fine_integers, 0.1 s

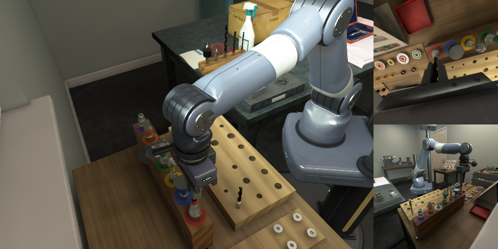R 451 404 1019, 2 1 -100, 59 -81 0, 12. Base. Camera 387 722 1506, 15 -73 -67, -99 -15 -6
45085,40429,101882,-29866,-9681,-281,1188,0,0,0

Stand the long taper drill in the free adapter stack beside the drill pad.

45143,40401,101892,-29863,-9682,-269,2688,14,16,0
